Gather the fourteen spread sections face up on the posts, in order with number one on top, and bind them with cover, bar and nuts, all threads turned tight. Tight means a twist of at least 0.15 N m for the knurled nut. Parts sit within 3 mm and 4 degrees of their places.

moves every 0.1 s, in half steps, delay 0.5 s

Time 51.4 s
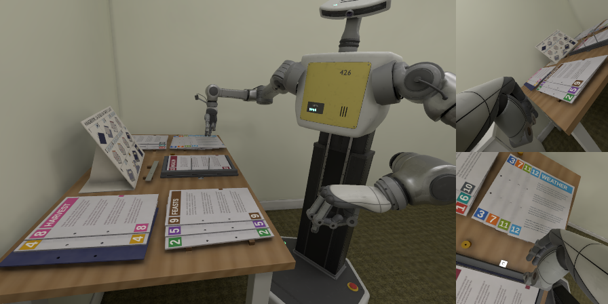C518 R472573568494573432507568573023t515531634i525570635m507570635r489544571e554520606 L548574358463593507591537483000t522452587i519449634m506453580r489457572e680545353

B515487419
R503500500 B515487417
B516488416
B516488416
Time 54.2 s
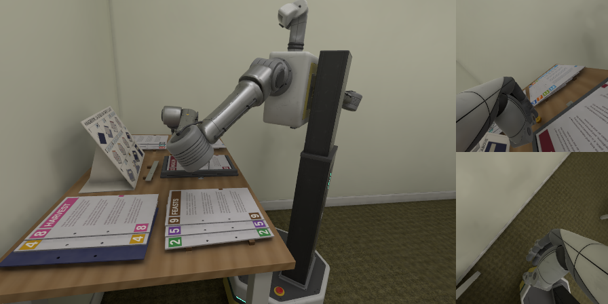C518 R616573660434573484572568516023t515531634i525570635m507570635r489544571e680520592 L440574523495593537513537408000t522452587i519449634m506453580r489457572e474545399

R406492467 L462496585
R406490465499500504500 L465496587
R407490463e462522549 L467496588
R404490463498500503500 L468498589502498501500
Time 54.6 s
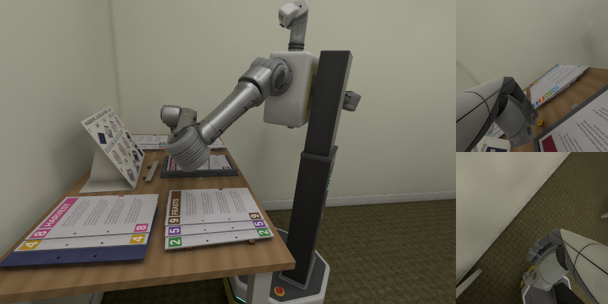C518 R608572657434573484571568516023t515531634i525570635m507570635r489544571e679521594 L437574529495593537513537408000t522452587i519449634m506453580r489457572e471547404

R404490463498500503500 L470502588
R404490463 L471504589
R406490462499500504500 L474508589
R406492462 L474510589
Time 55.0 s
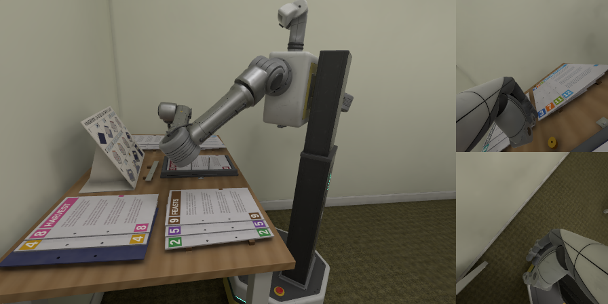C518 R587570650432572484570569516023t515531634i525570635m507570635r489544571e673523602 L429573548495593537513537408000t522452587i519449634m506453580r489457572e462552422

R404492463e422524564 L477516588
R404492463e411528562 L478520587
R406494462499498504500 L479530585502498501500
R404494461e405510557 L481538579
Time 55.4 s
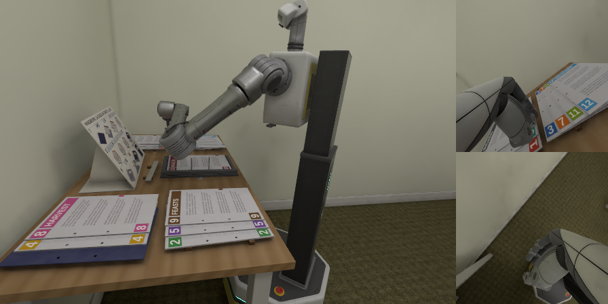C518 R566569643432571484570570515023t515531634i525570635m507570635r489544571e663527615 L422574568495593537514537408000t522452587i519449634m506453580r489457572e456554443

R404494461e399500558 L488550564
R406496462 L492558547
R406498462499498502500e390516536 L498554526
R405500459e390512531 L504544508
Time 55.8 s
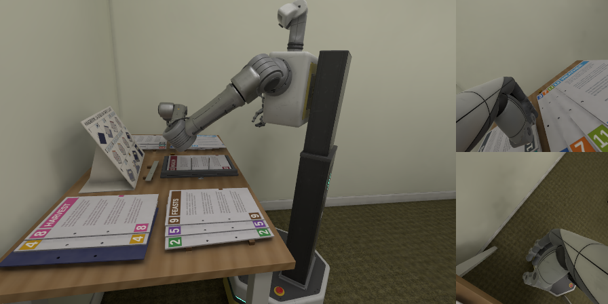C518 R545568635431570484569571515023t515531634i525570635m507570635r489544571e646531629 L417579588495593537514537408000t522452587i519449634m506453580r489457572e453553463

R407504460499498502500 L506532499
R407508460e392520512 L505522496
R411518464500498503500e403510508 L504516495
R420526466 L502514497
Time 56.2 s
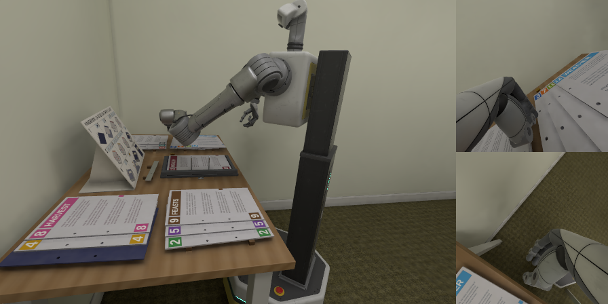C518 R524568627430569484568572515023t515531634i525570635m507570635r489544571e624534641 L414591602495593537514537408000t522452587i519449634m506453580r489457572e455552479

R441534474499498502500 L501518498i500501500
R464536485 L501522498
R483524492 L502520497i500499500
hold
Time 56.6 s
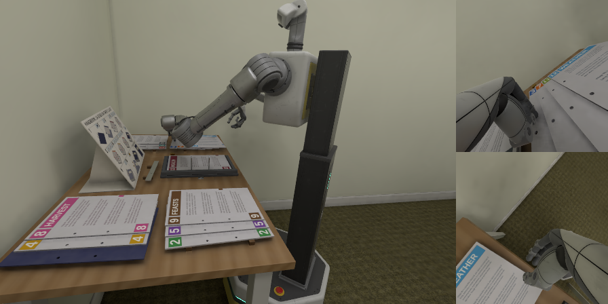C518 R503570619430569482567573515023t515531634i525570635m507570635r489544571e600537646 L415597602495593537514538408000t522452587i519449634m506453580r489457572e458554482

Li500498501
hold
hold
hold
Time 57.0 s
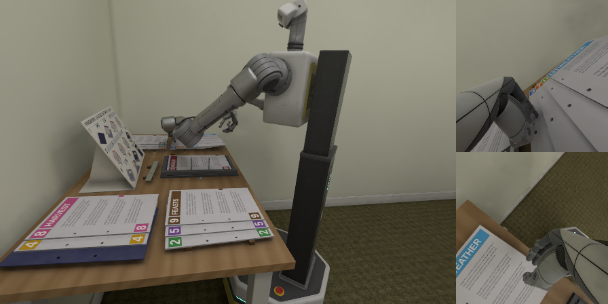C518 R492577615429568481567573516023t515531634i525570635m507570635r489544571e587542644 L415599602494592538514538409000t522453587i519449634m506453580r489457572e459554482

L501512498
hold
Li499499500
hold
Li499498501
Li499497501
R501512498
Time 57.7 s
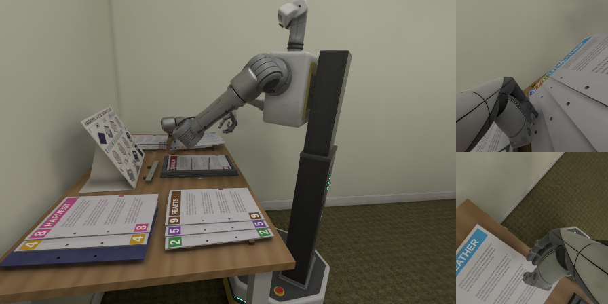C518 R492577615429568481566573516023t515531634i525570635m507570635r489544571e587542644 L415599602494592538514538409000t522453587i519449634m506453580r489457572e459555482

R504532501
R503544502
R503544502
R501542498
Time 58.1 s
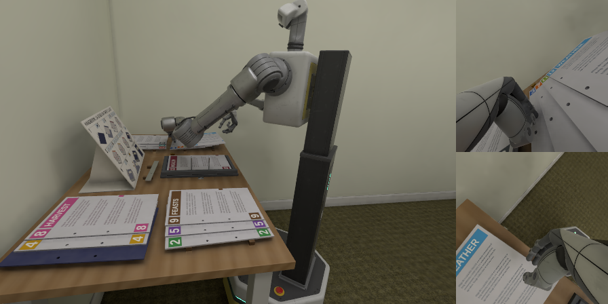C518 R492577615429568481566573516023t515531634i525570635m507570635r489544571e587542644 L415599602494592538514538409000t522453587i519449634m506453580r489457572e459554482

R497538498
R490528497
R479516494
R473506492
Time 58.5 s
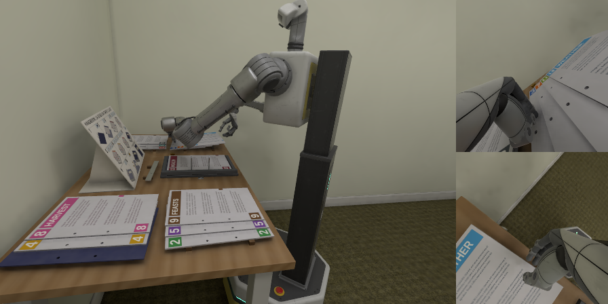C518 R492585615429568481566573516023t515531634i525570635m507570635r489544571e589544642 L415599602494592538514538409000t522453587i519448634m506453580r489457572e459555482

R470502489
R476496492500500503500t501504500i500496500m500496500
R484486495498500509500t501505500i500495500m500495500
R492478497497500513500t501505500i500495500m500495500 Li499497501
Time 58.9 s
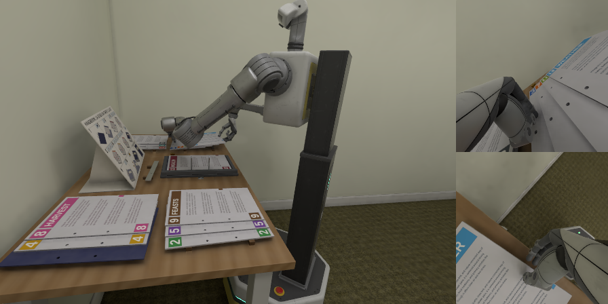C518 R491592615429568481566573516023t515531634i525570635m507570635r489544571e590547640 L415599602494592538514538409000t522453587i519448634m506453580r489457572e459554482

R498478499496500515500t501505500m500495500
R501480498498500516500t501504500i500500499m500495500
R501482498496500518500t501504500i500501500m500497500
R501486498496500518500t501504500m500500499 L501500498
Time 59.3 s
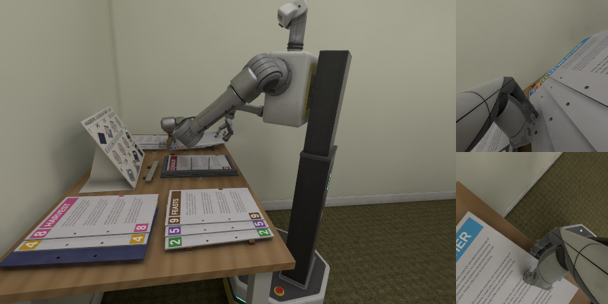C518 R485593613429568481566574516021t515532634i525570636m507569635r489544571e584549639 L415599602494592538514538409000t522453587i519449634m506453580r489457572e459555482

R501486498495500516500t501504500e527512491 L501492498
R501486498495500516500t501504500 L501484498
R500486497496500518500t500500499i500498499m500498499 L502482497
R500486497496500518500t501509496i499494498m499493497r500500499 L499474494
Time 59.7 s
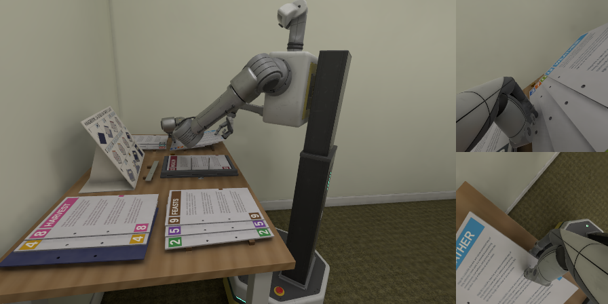C518 R484587613421558480556581514009t517539634i525565635m507563636r489544571e588549639 L415600602494592538514538409000t522453587i518448635m506453580r489457572e459555482

R501486498496500518500t502523490i498487496m499486494r500500497 L495456486i500501500
R502486497498500516500t504534481i497482493m499481490r500500497 L495442468i500502499
R501486496498500516500t504535479i497482492m499480489r500500497 L496434444
R499486494496500518500t504534480r500500497 L497440419i500501500
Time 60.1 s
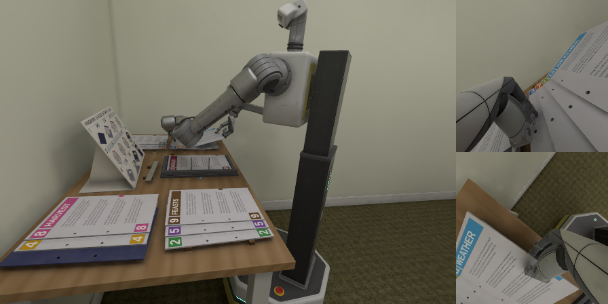C518 R484584613415547478546588511006t517544634i525567636m507565636r489544571e595551638 L415597602494593537514538408000t522453587i518447635m506453580r489457572e458554482

R500486497495500516500t504534480r500500497 L497454404
R500482497495500516500t504534480i498482492m502482491r500501497 L498466395i500501500
R500478497496500518500t504534479i498481491m503484491r500501497 L501474392
R499464492496496515500t504534479r500501497 L502480390
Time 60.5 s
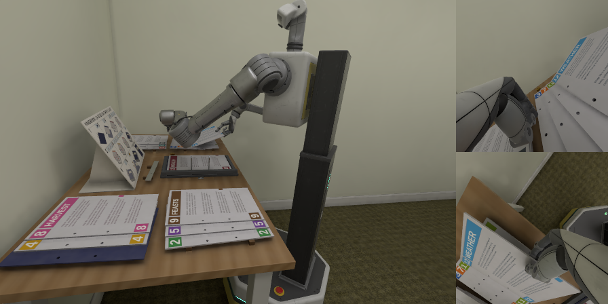C518 R483581613409536477535593509000t518548632i525562634m510562634r489544568e601552636 L414587598494593537514538408000t522453587i518448634m506453580r489457572e456553478

R496442482498488509500t504535479i498481492m498484491r500501497 L500484389
R491436473499478507500t504535479 L502488387
R487450462501470508500t504535479i498482492r500501499 L503492388
R486466453501466508500t504535479r500501499 L505494390
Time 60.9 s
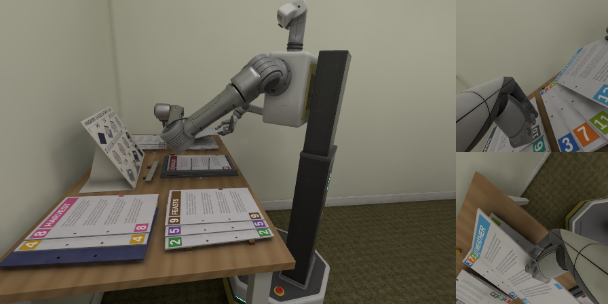C518 R483578613406525476525597506000t518548632i524563635m503560634r489544565e606554634 L413579580493593537515538409000t522453587i519448635m506453580r489457572e453552458

R485480451499464507500t504535479 L503492388
R484490452498462509500t504536478 L505494387e525458406
R484496452498462509500t504536479 L506496388e530454409
R484500452498462509500t504536479 L506498388
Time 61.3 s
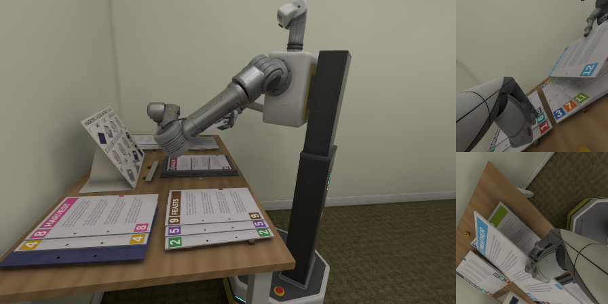C518 R481566608408517465516598507000t518547633i525562634m507560634r489546561e606551636 L413575553493593537514538409000t522453587i519449634m506453580r489457572e454549435

R484502449498464509500t504536479 L506498388
R483504451497464508500t504536478e451522485 L508498389
R483506454497464508500t504536478e448522482 L509498391
R483508454497464508500t504536479 L509500391
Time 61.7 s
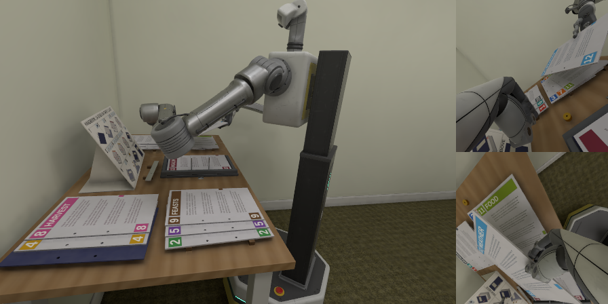C518 R478563597420513441509599510000t518547633i525562634m507560634r489546560e599551637 L414573529494593537514538409000t522453587i519449634m506453580r489457572e460542413

R483508451495464506500t504536479m499484492 L510502389
R483508451495464506500t504536479 L512502390
R481508452495464506500t504536478 L511502392
R480510454495464506500t504536479i496483493m495483491 L511502402498502499500
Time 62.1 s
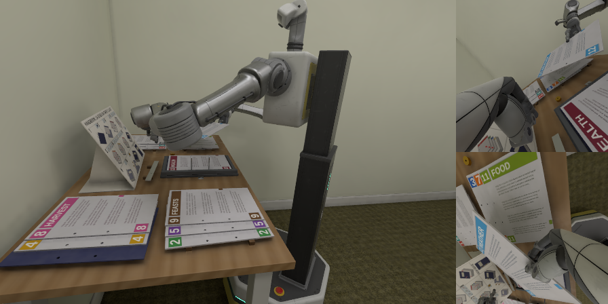C518 R475564585440508421501600510000t518547633i525562634m507560634r489546560e589554635 L415573505494592537514538409000t522453587i519449634m506453580r489457572e468529393

R480510454494464505500t504536478 L509502423
R481512452494464505500t504536479 L508502451
R480514454494464505500t504536478i498481491m503486492 L504500478
R480518454494466505500t504536478i499480491m504487493
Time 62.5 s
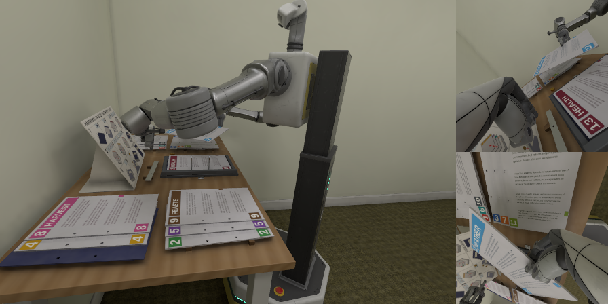C518 R471566574464503407494600506000t518547633i526561634m511561635r489546560e577557632 L417573482494592538514538409000t522453587i519449634m506453580r489457572e479517379

R480522454493466502500t503536478
R482528458493470502500t503536478i498482492
R486534469496478502500t503536478i496483493m496483491
R495530481499488502500t503536478
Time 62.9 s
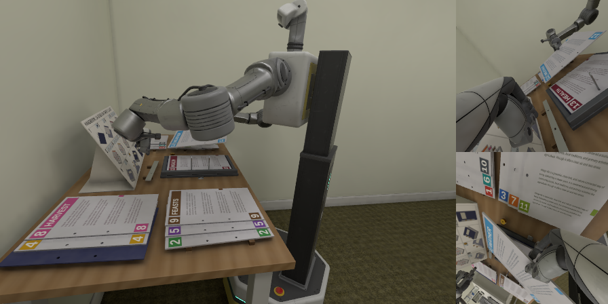C518 R468568563491498400490599499000t518547633i523563635m502558633r489546560e562558627 L419574467494593537514538408000t522453587i519449634m506453580r489457572e489516373

R501514493499494502500t503536478
Rt503536478m502485492
Rt503536479i497481492m503486493
Rt503536478
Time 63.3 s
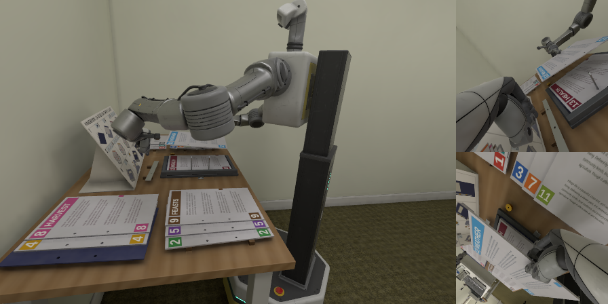C518 R464574554515493401489599492000t518547633i525562634m509561635r489546560e547557619 L418574467494593537514537408000t522453587i519449634m506453580r489457572e489516373

Rt503536479m500485492
Rt503536479
Rt502536479
Rt502536479
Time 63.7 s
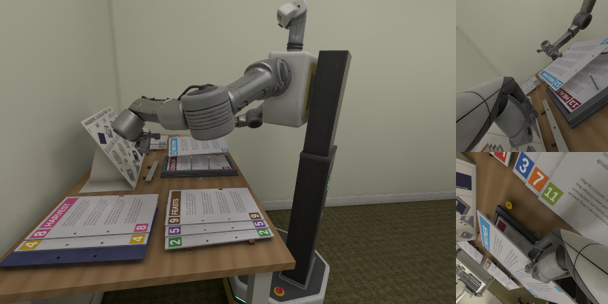C518 R464577552520493402489599491000t518547633i525563635m505560634r489546560e543558616 L419574467494593537514537408000t522453587i519449634m506453580r489457572e489515373

Rt502536479
Rt502536479
Rt502536479
Rt502536479
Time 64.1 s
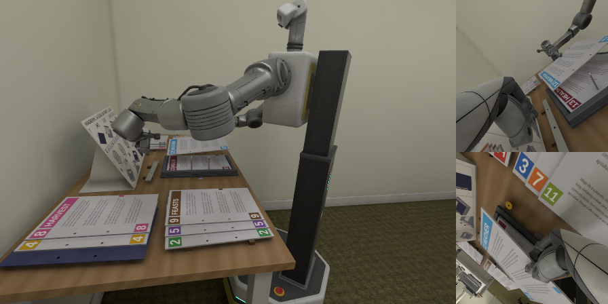C518 R464577552520493402489599491000t518547633i523563635m507560634r489546560e543558616 L418574467495593537514537408000t522453587i519449634m506453580r489457572e489516373

R505498504t502535479
Rt502535479
Rt502536479
Rt502536479
Rt501535479
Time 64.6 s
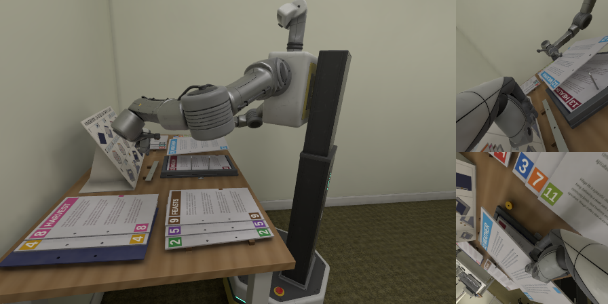C518 R464577552520493402489599491000t518547633i523563635m507560634r489546560e543558616 L418574467495593537514537408000t522453587i519449634m506453580r489457572e489516373

Rt501535479
R503496492498500503500t501535479
R505496484499498507500t501536479
R506496479500498510500t501536479
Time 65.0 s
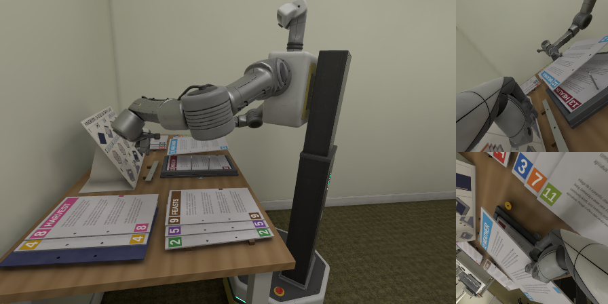C518 R464577552520493402489599491000t518547633i523563635m507560634r489546560e544558617 L418574467495593537514537408000t522453587i519449634m506453580r489457572e489516373

R508496481500498510500t501535479
R508496481500498510500t501535479
R505496484501498508500t501535479
R505498491499498504500t501535479
Rt501535479
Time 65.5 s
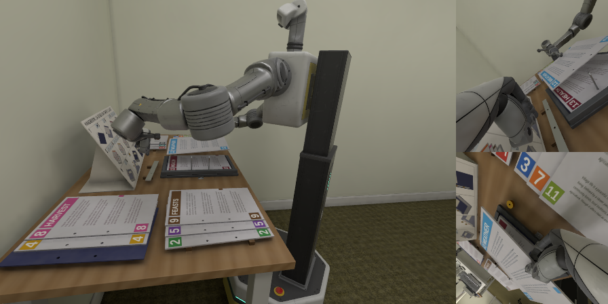C518 R464577551520494402487599491000t518547633i523563635m507560634r489546560e544558616 L418574467495593537514537408000t522453587i519449634m506453580r489457572e489516373

R503498500t500535479
Rt500535479
Rt500535479
Rt500535479
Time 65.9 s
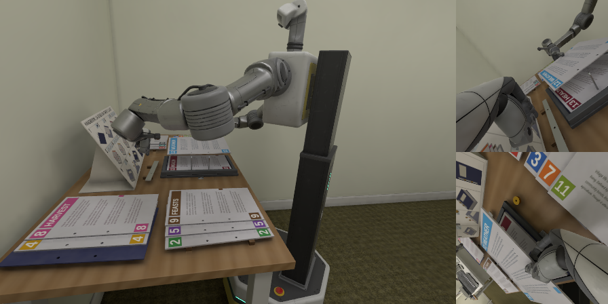C518 R465577546522496403480598492000t518547633i523563635m507560634r489546560e545559615 L418574467495593537514537408000t522453587i519449634m506453580r489457572e489516373

Rt500535479
Rt500535479
Rt500535479
Rt500535479
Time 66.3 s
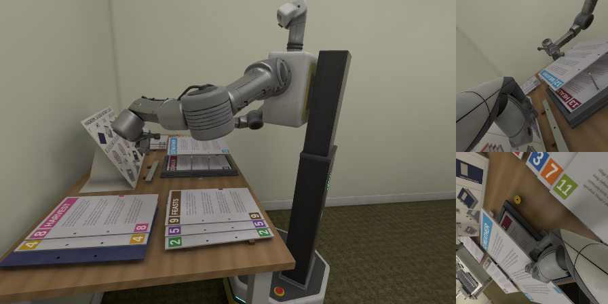C518 R465577546523496403480598491000t518547633i523563635m507560634r489546560e545560615 L418574467495593537514537408000t522453587i519449634m506453580r489457572e489516373

R504496498t500535479
R507490485500500503500t500535479
R509484469500502503500t500535479
R511486463t499535479e499510484
R510492467t499535479e498512483
R508500473t499535479e498510486
R506506479t499535479e499508489
R506514489t499535479e500506490
R504518498t499535479e502506491
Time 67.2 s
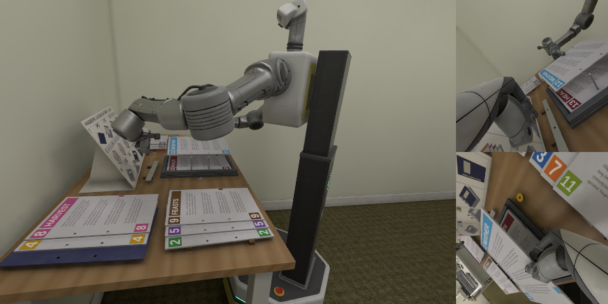C518 R465576544523497403479597492000t518547633i523563635m507560634r489546560e545560615 L418574467495593537514537408000t522453587i519449634m506453580r489457572e489516373

R503510500t499535479e499504494
R503502500500500500500t499535479e497502498
Rt499535479e497500498
Rt498535479
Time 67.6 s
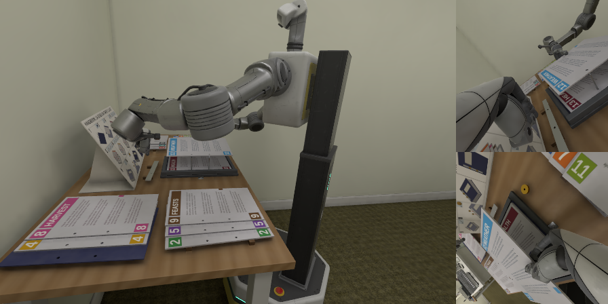C518 R467576536522497402479597492000t518547633i523563635m507560634r489546560e545562612 L418574467495593537514537408000t522453587i519449634m506453580r489457572e489516373

Rt498535479
Rt498535479
Rt498535479
Rt498535479
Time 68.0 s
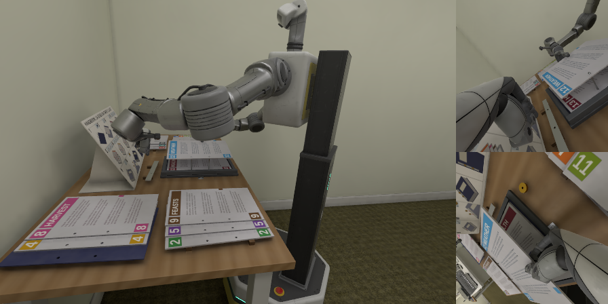C518 R467579536522497402479597492000t518547633i523563635m507560634r489546560e546563611 L418574467494593537514537408000t522453587i519449634m506453580r489457572e489516373

Rt498535479
Rt498535479
R502500501500500500500t498535479
R502508501506502495500t498535479
R502516501513502490500t498535479
R503520500517500488500t497535479
R502524501520500488500t497535479
R502526501520502488500t497535479
R500524500523502487500t498527486i500484494m498488494
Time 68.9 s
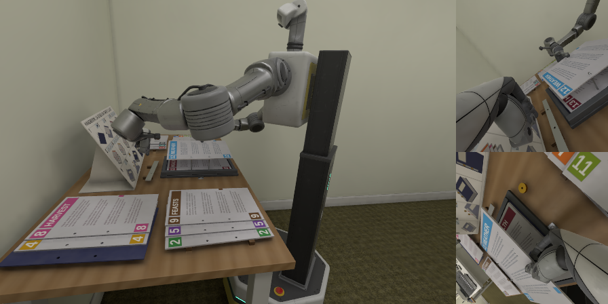C518 R467579536522498402479598494000t518547633i523563635m507560634r489546560e546563611 L418574467494593537514537408000t522453587i519449634m506453580r489457572e489516373

R502518501525502491500t498509496i500495498m499496498
R502510501524500496500t500499500i499501500m500499500
R503504500526500500500i499501500m501499500
R502496501528500504500t500499500i499502500m500499499
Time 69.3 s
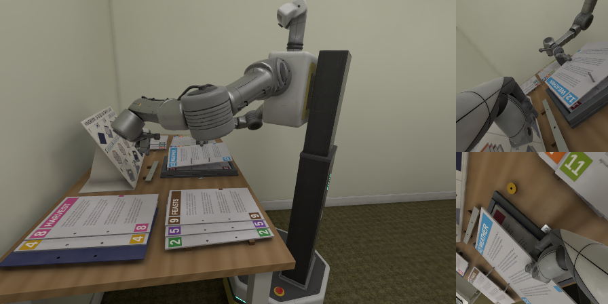C518 R467585536521510403489599507000t518548632i523563635m508560634r489546560e542560612 L418574467495593537514537408000t522453587i519449634m506453580r489457572e489516373

R502494501526500505500m500500499
R502494501526500505500t500498499i499503500m500501498
R502498504526500505500t499491500i501507500m500505498r500499503
R502500504526500505500t498488501i502508500m499507499r500499506e478480498
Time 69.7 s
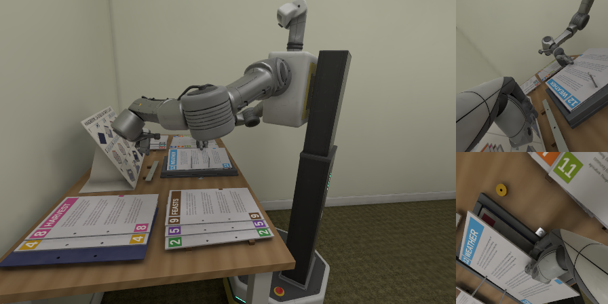C518 R467589536521523405495597522000t518546633i523563635m507562635r489546560e538556613 L418574467494593537514537408000t522453587i519449634m506453580r489457572e489516373

R502500504526498505500t498490502i502506501m499507500r500499506
R502500504526498505500t499494501i502502501r500499506
R502502504523498506500m499501500r500499505
R501500506521500506500m499499500r500499504
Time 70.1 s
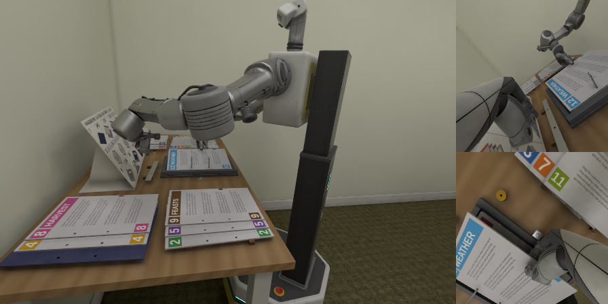C518 R467590536519545413491590544006t518544632i522566635m508565635r489546560e533550616 L418574467495593537514537408000t522453587i519449634m506453580r489457572e489516373

R501500508518500504500m500498500
R500498513515500504500m500498500
R499492514513500503500m500497500
R499484514513500503500i500499499m500497500
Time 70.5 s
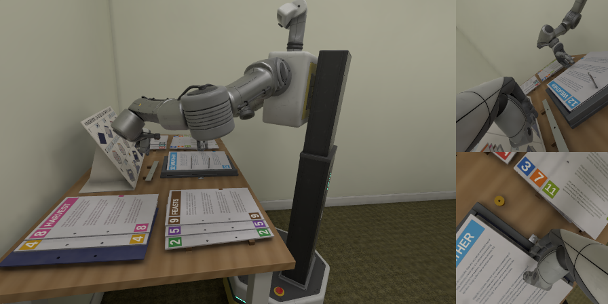C518 R466591537518561423488579560025t516532634i525574636m507574635r489545568e529545616 L418574467495593537514537408000t522453587i519449634m506453580r489457572e489515373

R500468513512498501500
R501458511509500502500i500498500
R501468508506500502500
hold
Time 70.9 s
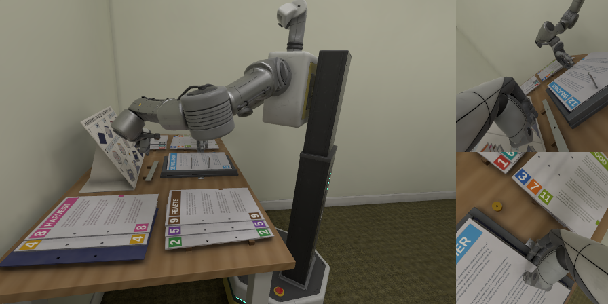C518 R466592540516571431485570569025t515532634i525573636m506573635r489544571e525541616 L418574467495593537514537408000t522453587i519449634m506453580r489457572e489515373

Rt500499500i500499500
hold
hold
hold
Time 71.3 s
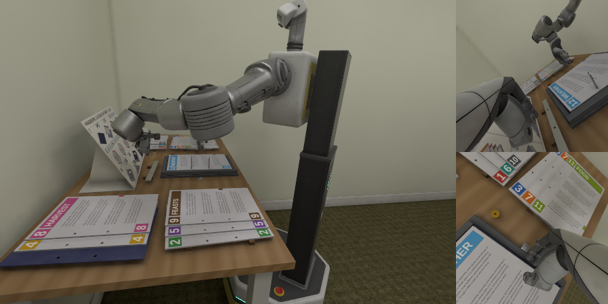C518 R465585543514576437484565575023t515532634i525572635m506570635r489544571e522536617 L418574467495593537514537408000t522453587i519449634m506453580r489457572e489515373

R503498500
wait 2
R504482511500504500500 L499496527
R507466521498510499500 L496496558
R511464534498518499500 L495494585500502500500
R516470545498524499500e526500528 L494492599502502501500
R515474552498526499500 L492492605502502501500
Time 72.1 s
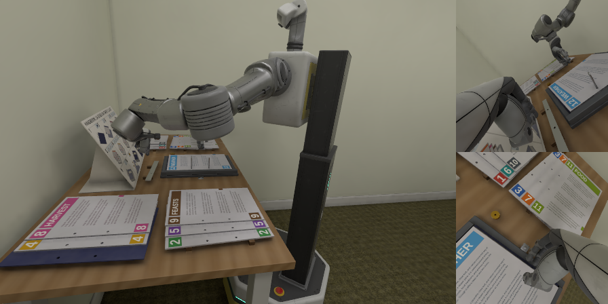C518 R465585543515577438484564575023t515531634i525570635m506570635r489544571e522535617 L418574467494593537514537408000t522453587i519449634m506453580r489457572e489515373

R517480554498526499500 L495494608502502501500
R517484554498528499500 L495496608502502501500
R517486554498528499500 L496496606
R519488553497528498500 L498496607502502501500
